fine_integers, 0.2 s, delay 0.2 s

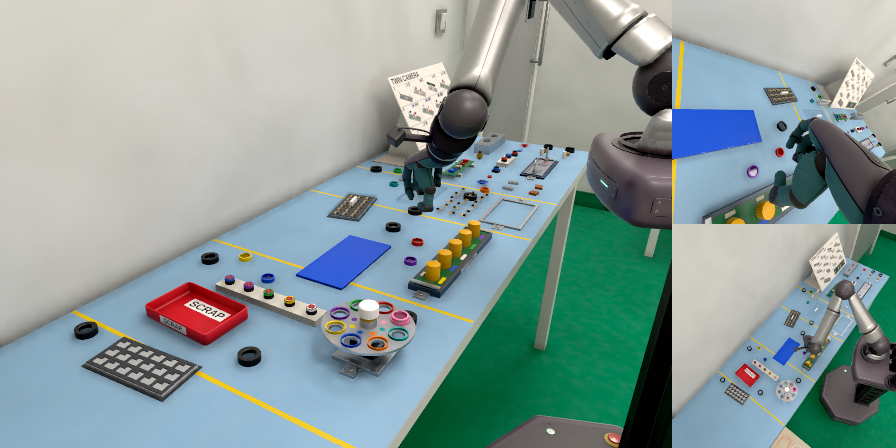R 454 -15 126, 2 -2 -100, 44 -90 3, 22, tips 16 21 107, 16 73 108, 6 44 74, -10 40 66, -21 39 59. Base. Camera 420 962 517, 18 -90 -41, -98 -19 0
45406,-1471,12629,30347,6964,252,2221,1637,2127,10654,1650,7306,10759,614,4389,7372,-991,4023,6591,-2127,3903,5923,0,0,0

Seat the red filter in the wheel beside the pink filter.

45149,-10768,7203,28773,11781,257,2208,1645,2135,10682,1644,7292,10753,615,4391,7383,-995,4029,6584,-2103,3909,5853,-1,1,0
